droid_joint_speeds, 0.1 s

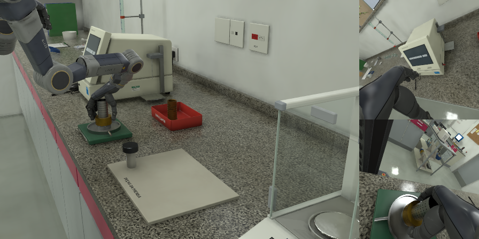R joints 3 29 14 58 24 -108 -123, 445 -194 68, 0 1 -100, -38 93 1, 64, tips 15 8 124, 21 86 125, 4 86 125, -12 87 122, -28 88 109. L joints -54 59 57 112 -44 -98 -30, 493 141 370, 0 0 -100, -100 0 0, 96, tips 15 12 123, 21 -106 124, 4 -106 125, -13 -107 122, -28 -104 102. Torso joints 828. Base. Camera -598 -1092 550, 82 45 -35, 48 -88 -1

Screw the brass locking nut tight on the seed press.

[0.00, 0.41, -0.60, -0.64, -0.27, -0.29, -1.24, 0.42, 0.000, 0.054, 0.000, 0.000, -0.054, 0.000, 0.000, -0.055, 0.000, 0.000, -0.051, 0.000, 0.000, -0.029, 0.000, 0.00, 0.00, 0.00, 0.00, 0.00, 0.00, 0.00, 0.00, 0.000, 0.000, 0.000, 0.000, 0.000, 0.000, 0.000, 0.000, 0.000, 0.000, 0.000, 0.000, 0.000, 0.000, 0.000, 0.000, 0.000, 0.000, 0.00]
